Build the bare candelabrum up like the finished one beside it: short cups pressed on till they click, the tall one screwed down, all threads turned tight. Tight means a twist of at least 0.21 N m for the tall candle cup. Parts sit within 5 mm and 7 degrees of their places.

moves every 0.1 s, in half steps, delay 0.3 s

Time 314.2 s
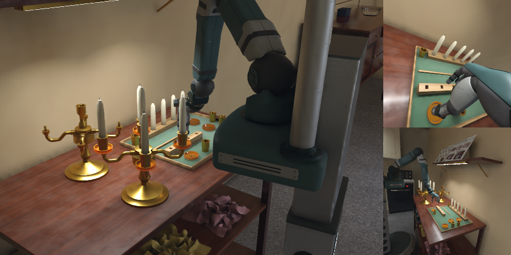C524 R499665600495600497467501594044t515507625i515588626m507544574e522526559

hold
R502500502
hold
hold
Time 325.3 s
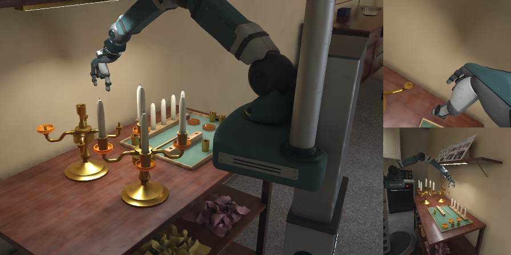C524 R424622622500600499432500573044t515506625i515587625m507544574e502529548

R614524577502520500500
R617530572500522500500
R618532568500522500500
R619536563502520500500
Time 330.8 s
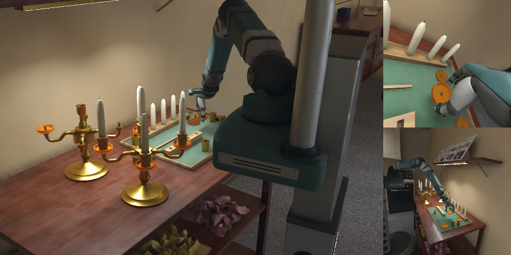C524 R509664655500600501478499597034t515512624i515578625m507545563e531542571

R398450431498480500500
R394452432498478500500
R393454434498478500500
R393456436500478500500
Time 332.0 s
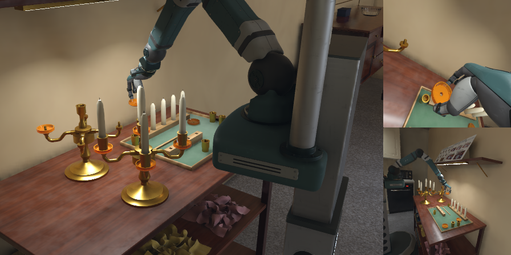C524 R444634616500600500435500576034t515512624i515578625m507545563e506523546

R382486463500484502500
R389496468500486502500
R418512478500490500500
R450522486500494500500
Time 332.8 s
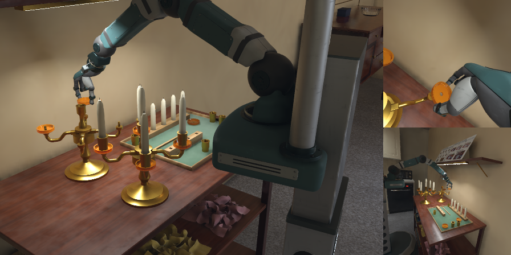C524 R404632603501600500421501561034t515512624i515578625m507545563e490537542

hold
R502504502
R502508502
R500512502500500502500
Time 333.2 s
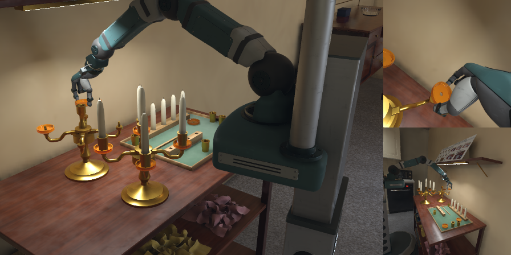C524 R403632603500600500421500561034t515512624i515578625m507545563e490537541

R500512502
R500512502
R500510500
R500512500500502502500
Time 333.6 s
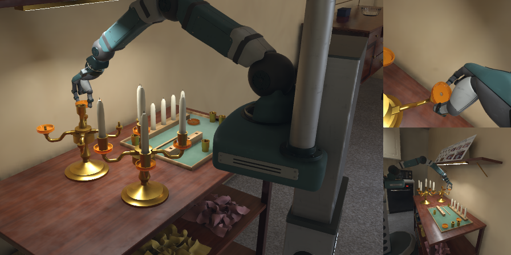C524 R404634604499600500421499561034t515512624i515578625m507545563e489538542

R500512500
R500512502
R500510502
R500510500
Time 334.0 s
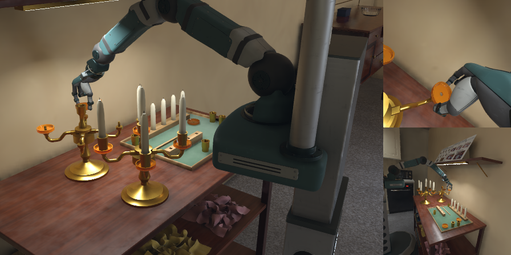C524 R403636604499600500421499562034t515512624i515578625m507545563e489539542

R500510500
R500512500
R500512500
R500512500
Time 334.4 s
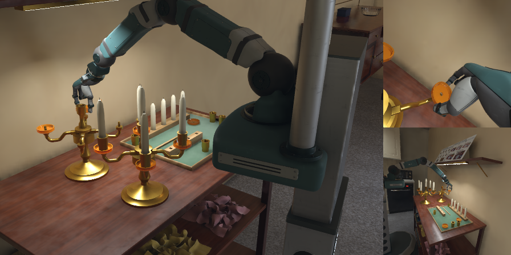C524 R404639604498600500422499562034t515512624i515578625m507545563e489540543

R500512500
R500508500
hold
hold
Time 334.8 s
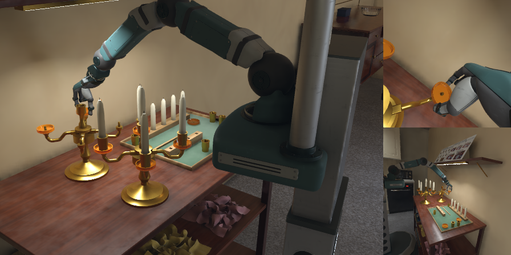C524 R403642604499600500422499562034t515512624i515578625m507545563e488542543

Rt501513499
Rt500506500i500493500
Rt500499500i500501500
Rt500498500i500502500
Rt500496500i500504500
Rt500495500i500507500m500499503
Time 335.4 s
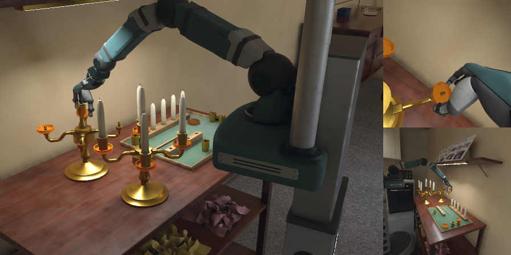C524 R403642604498600500422499562035t515511624i515578626m507545563e488543543

Rt500497500m500499506
Rt499500500
Rt500501500m500500506
Rm500500506
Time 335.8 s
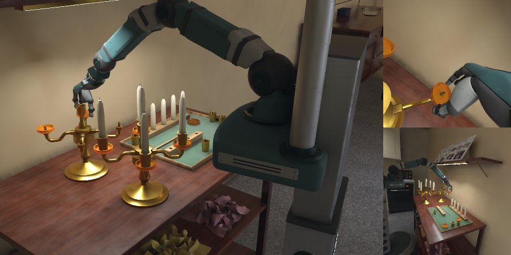C524 R403642604498600500422499562043t515507624i515584626m507544564e488543543

hold
hold
R500484500
R504468501
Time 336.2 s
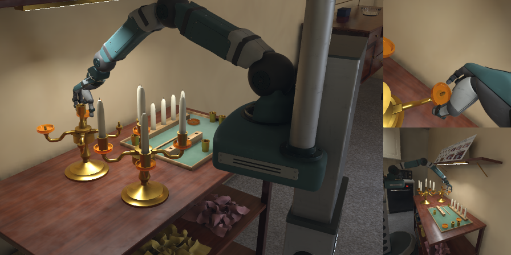C524 R403642604498600500422499562043t515507624i515586626m507544572e488543543

R518462507500502500500
R536472517500506500500t500505500i501495500
R561496530500510500500t500501500i501500500
R582520542500514498500t500505500i500496500m500500499
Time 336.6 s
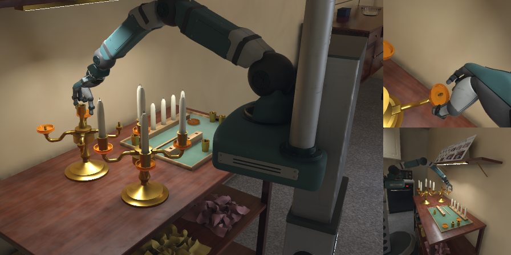C524 R404639604498600501422498562043t515507624i515586626m507544574e489540543

R596542550500516498500i500496500m500500501
R598556551500516498500t500504500
R598566549500516498500t500503500i500496500
R594572548500516498500t500503500i500495500
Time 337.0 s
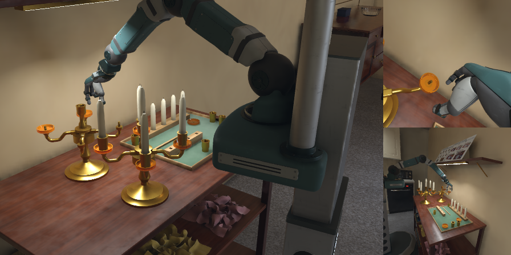C524 R418639611499600501427499568038t515511624i515583626m507544573e496534546

R582578542500514498500t500503500
R571578537500512498500t500504500
R548566525500508500500t500504499i500495499m500500499
R528550515500504500500t500502500i500499500
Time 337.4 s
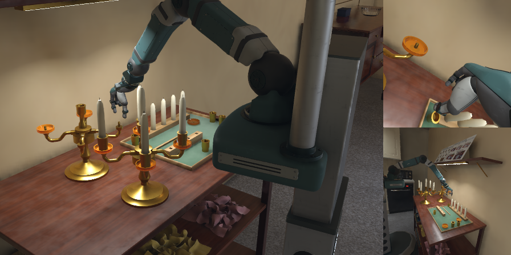C524 R438653621500600500435500576031t515515624i515577626m507544575e501540554

R512528508500502500500
R504508501
Rm500500501
hold
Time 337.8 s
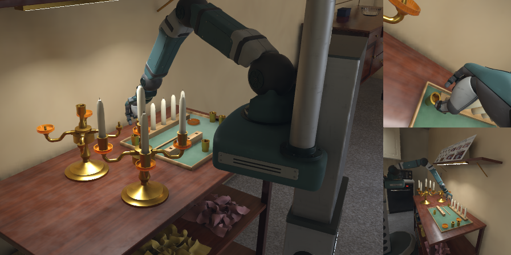C524 R446665625500600500439500580025t515518624i515573625m507544574e502546559

R500502500
R498516502
R496532503
R498540502
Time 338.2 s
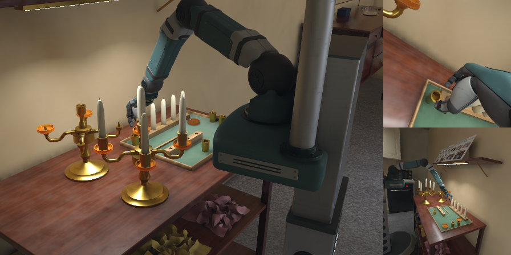C524 R447666625500600500440500580026t515518624i515575626m507544574e502547559

R498538500
R500532500
R500524500
R502516500
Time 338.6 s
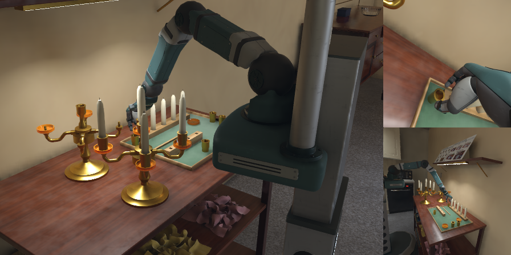C524 R447673625500600500440500580026t515518624i515575626m507544575e501553560

hold
R500500500
Rt500505500i500494500
hold
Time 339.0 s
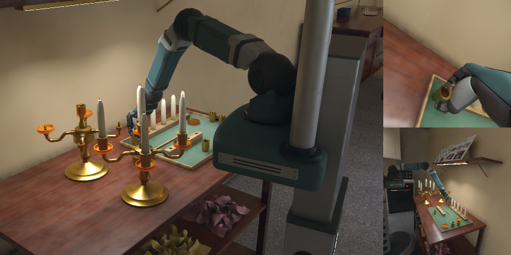C524 R447677625500600500440500580026t515518624i515575626m507544575e500556561

Rt500505500i500494500
Rt500504500i500494500
Rt500504500i500494500
Rt500501500i500498500
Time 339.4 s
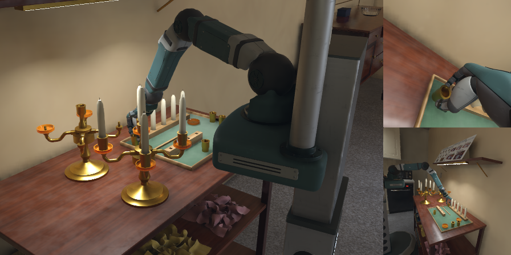C524 R447677625500600500440500580020t515522624i515570626m507544575e500556561

Rt500505499i500494498m500500499
Rt500511498i501490497m500500497
Rt501514497i502487496
Rm500500497
Rt501515496i502486496m500500497
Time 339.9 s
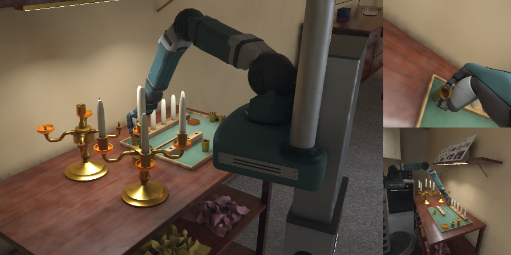C524 R447677625500600500440500580017t515523625i515567626m507544574e500556561

Rm500500497
Rm500500497
R500496500
R500478500t501514497m500500497
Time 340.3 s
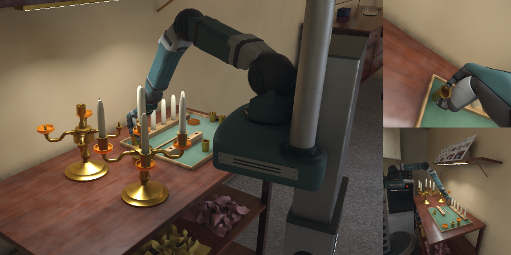C524 R447677625500600500440500580015t515525624i515566625m507544570e500556561

R498454498
R493426493500498500500m500500497
R485404487500496500500
R472390475500494500500m500500497
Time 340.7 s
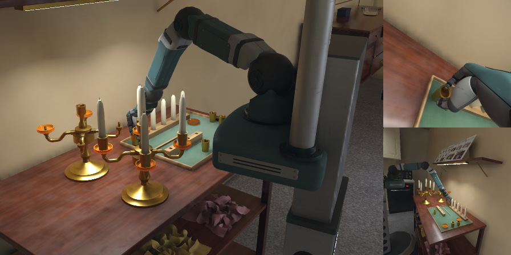C524 R447674626500600500440500580015t515525624i515566625m507544567e500554561

R458384464500490500500
R443390450500486500500
R430400439500484498500
R420414431498482498500
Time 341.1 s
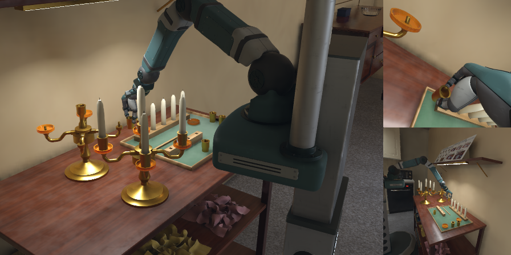C524 R442654622500600500437499578015t515524624i515566625m507544563e502540556

R413424426498482500500
R408436421500480500500
R403446416500480500500
R402458412500480500500
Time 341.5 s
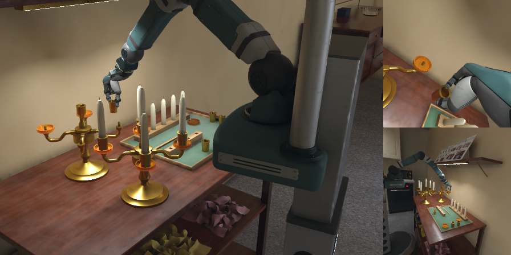C524 R425632607500600500427500568015t515524624i515566625m507544563e500525542

R400466410500480500500
R398476409500478500500
R396488409500480500500
R400506412500482500500
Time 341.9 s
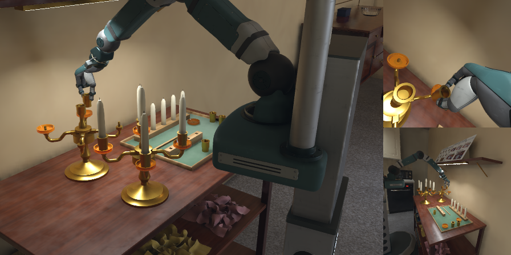C524 R407623592500600500418500558015t515524624i515566625m507544563e495524536

R410522420500484500500
R437534441500488502500
R465536466500494502500
R487524486
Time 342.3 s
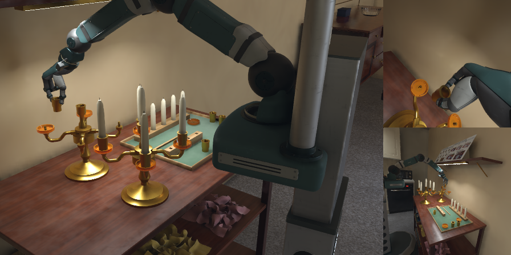C524 R386622574501600500411501545015t515524624i515566625m507544563e486531529

R495508495
hold
hold
R502500500
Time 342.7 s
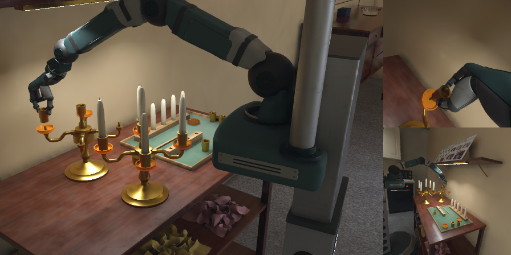C524 R379628568500600500409500541015t515525624i515566625m507544563e480538527

R502504502
R502508502
R500510500
R500512500
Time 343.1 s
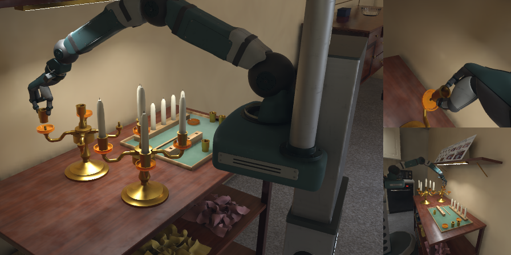C524 R379628568500600500409500541015t515525624i515566625m507544563e480539526

R502510500498502500500
R502510502
R502510502
R500512500
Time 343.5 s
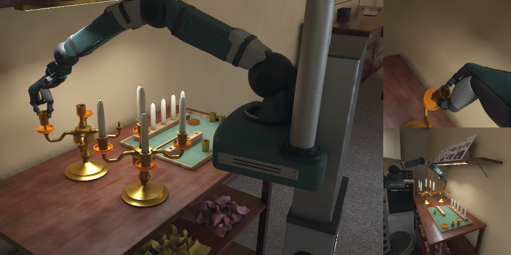C524 R379631568500600500409500541015t515525624i515566625m507544563e479540527

R500512500
R500510500
R500510500
R500510500
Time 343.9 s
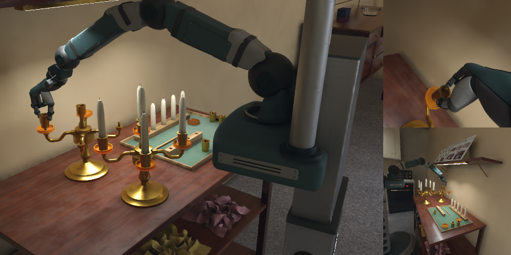C524 R379634568500600499409500542015t515525624i515566625m507544563e479541527

R500508500
hold
hold
Rt502519495i503482495m500501501
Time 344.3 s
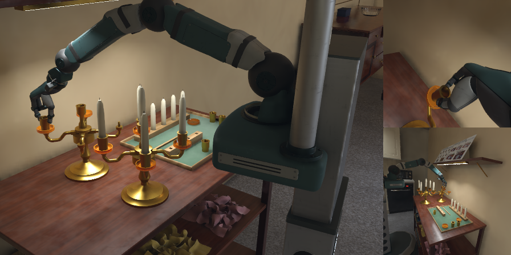C524 R379635568500600499409500542015t515525624i515566625m507544563e478542527

Rt504535487i506468486m500500502
R502506500t507549474i510454472
R504512499t507549473i510454471m499500500
R504518499i511453470
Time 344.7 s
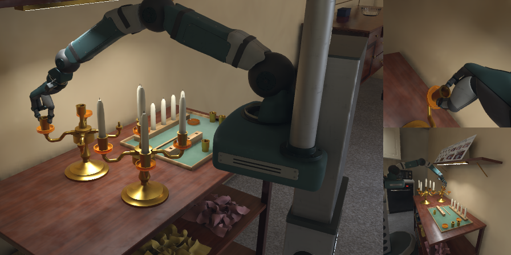C524 R379636568500600499409500542014t515526624i515565625m507545564e478542527

R504520499m500501499
R504524497t506545475i511451469
R504526497
hold
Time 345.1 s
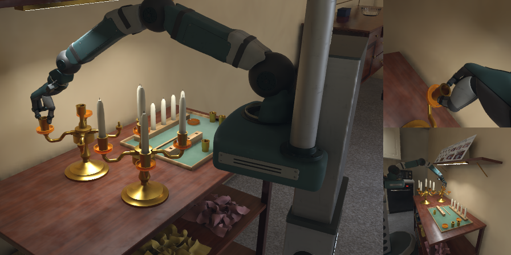C524 R380637568499600500409499542011t516530623i515567625m506545564e478543527

Rt507542477m500500499
R499512496
R498504498
R496498499
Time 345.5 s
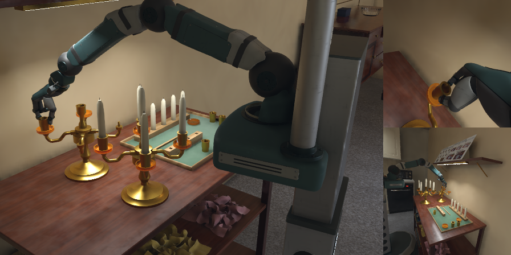C524 R380638568499600500409499542010t514532622i515567625m507545563e478543527

R496492499
hold
hold
hold
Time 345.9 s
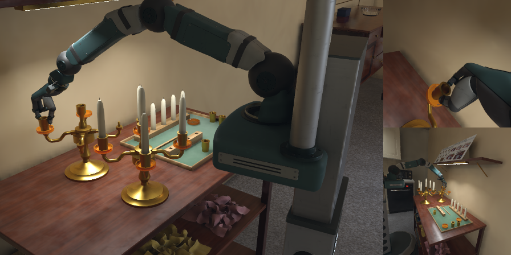C524 R380637568500600499409500542010t513531623i515567625m507545562e478543527

Rt507534485i508460481
Rt502512496i502485496
Rt500499500i500501500
Rt500498500i500504500
Rt500497500i500506500
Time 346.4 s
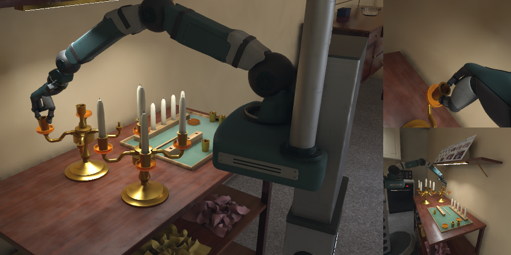C524 R379636568500600499409500542011t513529623i515566625m507545562e478543527

Rt501489500i500510500m500499505
Rt502490501m500498507
R500500500t502493501i500502500m500498508
Rt501498501m500500506
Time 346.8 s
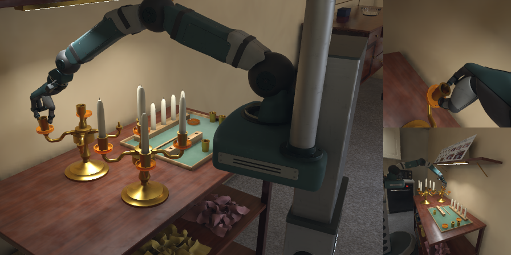C524 R379636568500600499409500542020t513524623i515573625m507545563e478543527

Rm500501505
Rt501501500
hold
hold
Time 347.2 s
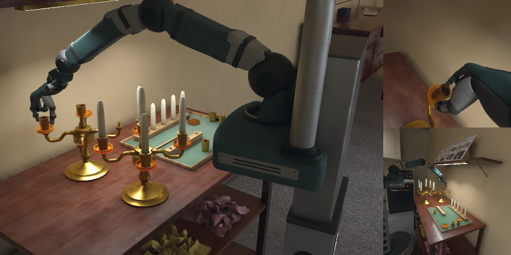C524 R379636568500600499409500542027t514518624i515576625m507543572e478543527

R500496498500498500500
R501492494502496500500t500504500i500496500
hold
Rt500504500i500496500
Rt500504500i500496500
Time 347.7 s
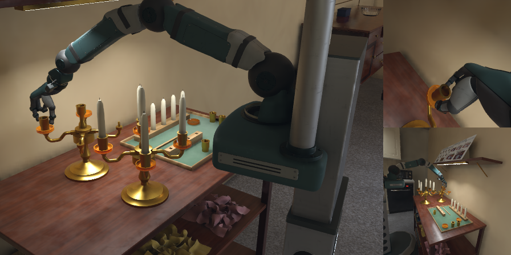C524 R379636567500600500409500541025t515519624i515575625m507544574e479542527

Ri500496500
Rt500504500i500496500
Rt500504500i500498500
Rt500499500i500499500
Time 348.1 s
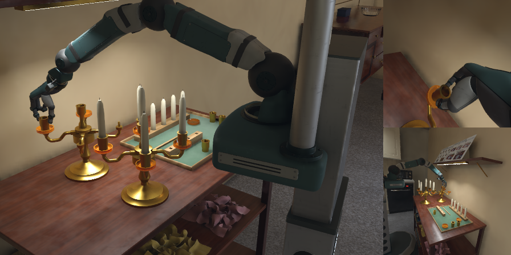C524 R379635567500600500409500541019t515523624i515570625m507544574e479542527

Rt501518495i503481495m499500499
Rt504536485i507464484m500500497
Rt506548474i509454473
R500506500m500500497
R502510500t507547474i510455472m500500497
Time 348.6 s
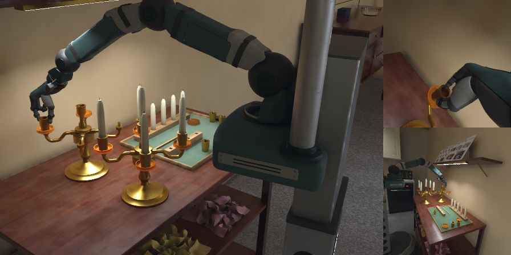C524 R379635567500600500409500541014t515526624i515567625m506544573e479542527

R502514498i510454472m500500497
R502518498t507545475m500500497
R504522497
R504524497i510452472m500500497
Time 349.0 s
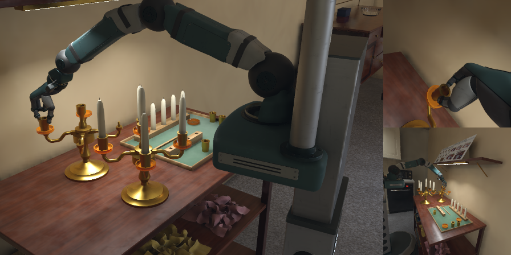C524 R380636567500600500409500541011t515529623i515567625m507544570e478542527

R502526498
R502528498t506542477m500500497
R501528496
R501528494t508542476i510453473m500501498
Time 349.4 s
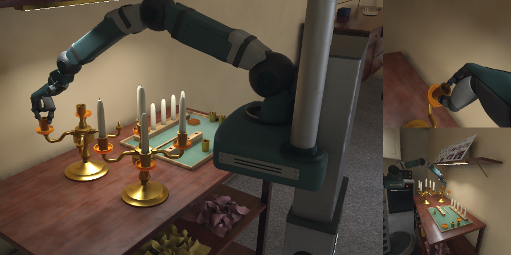C524 R380637567499600501409499541010t515531623i515568625m507544567e478542527

hold
R501522494
R499516494
R497510495
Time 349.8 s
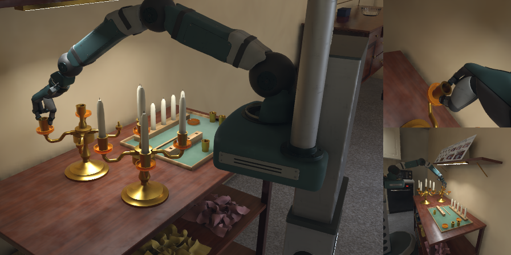C524 R380638568499600501409499541009t513532622i515568624m507544564e478543527

R497504495
R495498495
R493494495
R493490497
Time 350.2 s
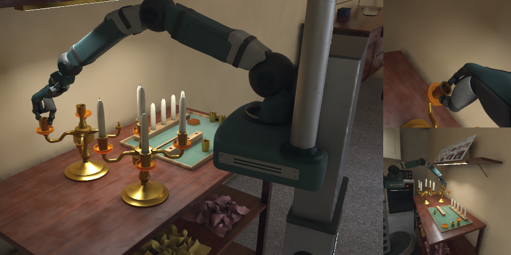C524 R380638567500600500409499541009t513532622i515568624m507545563e478542527

R493490497
hold
Rt509544475
hold
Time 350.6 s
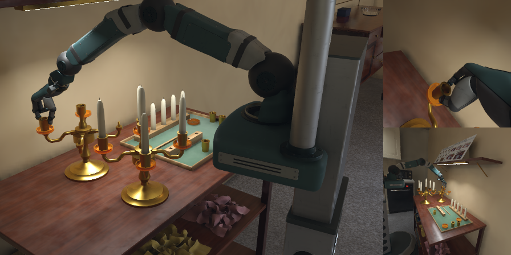C524 R380637567500600500409500541010t513532623i515567624m507545563e479542527

Rt508541477i509456476
R492490500t507536483i507461482m500500499
R493492504t506529488i506467487
R493492507t505524491i504475491
R493492507500502500500t505522492i503480493
R495494505t504520493i503483494
Rt503515496i502488497
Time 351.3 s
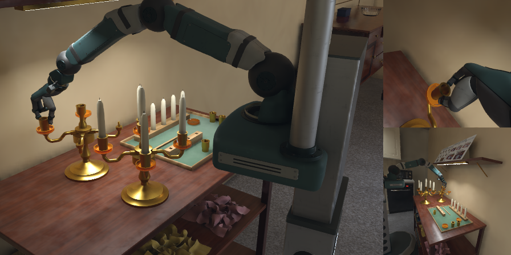C524 R380637568500600500409500541011t513529624i516565625m507545562e478542527

R496494501t500506499i500496499
Rt499500500i500501500
Rt500498500i500503500
Rt500497499i500505500
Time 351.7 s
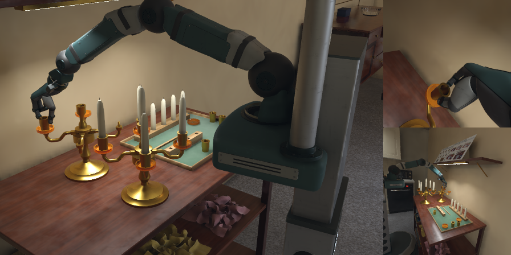C524 R379637569501600500409501541014t514526624i515565625m507545562e478543528

Rt501493499i500509500m500499505
Rt502493500i500506500m500498508
Rt502497500m500499509
Rt501500501m500500506
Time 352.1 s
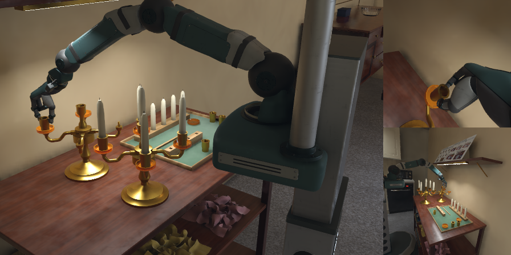C524 R379636569500600500409500541021t513522624i515570625m507545563e478543528

Rm500500504
hold
Rt500501500m500500502
hold
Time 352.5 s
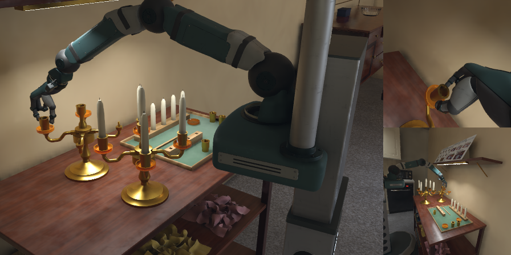C524 R379636569500600500409500541025t515519624i515574625m507543573e478543528

Rt500499500i500502500
R501496494
R502494489500498500500t500505500i500496500
R502494489i500496500
R499498496i500496500
Rt500504500i500496500
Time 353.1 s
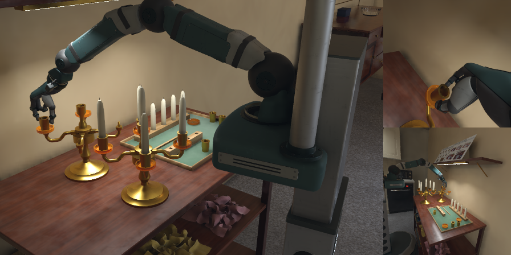C524 R379636568500600500409500541026t515519624i515575625m507543574e478543527

Rt500504500
Rt500504500i500496500
Rt500502500i500498500
Rt501506499i501494499m500500498
